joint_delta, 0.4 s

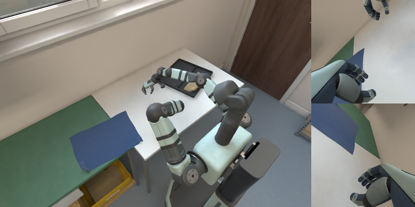R joints 111 8 34 46 7 -44 -61, 683 -82 885, 1 1 -100, 59 81 1, 28, tips 13 19 104, 18 59 105, 4 60 105, -10 60 102. L joints 134 -1 58 114 69 0 39, 464 44 880, 1 0 -100, -92 -38 -1, 28, tips 13 -19 104, 18 -59 106, 3 -60 106, -11 -60 102. Torso joints 614. Base. Camera -74 512 1875, 49 -43 -76, -67 -75 -1

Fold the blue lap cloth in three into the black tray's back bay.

R502501500504500502500500t500500500i500500500m500499499r500500500 L500500500501500500501499t500500500m500500500r500499500 B529488609
